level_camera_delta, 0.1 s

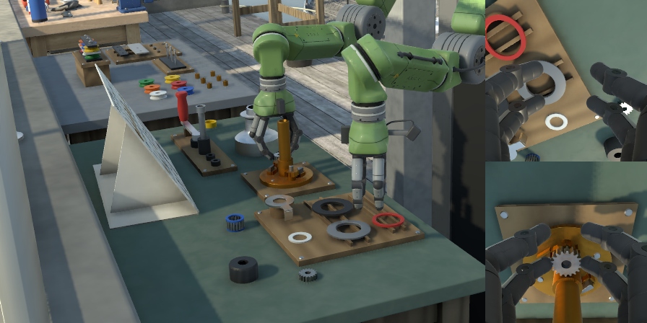R 35 621 1769, 0 100 0, 95 0 32, 27, tips 18 -21 146, 18 22 147, -18 22 146, -18 -22 146. L 192 576 1352, 0 100 0, -21 0 -98, 42, tips 18 29 147, 18 -29 147, -18 -29 147, -18 29 147. Base. Camera 686, -3 34 94, 100 7 0

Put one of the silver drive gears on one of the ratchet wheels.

R501506500500500500501t500500500i500500500m500488496r500511497 L500500500500500500501t500500500i500500500m500500500r500500500 B500500500
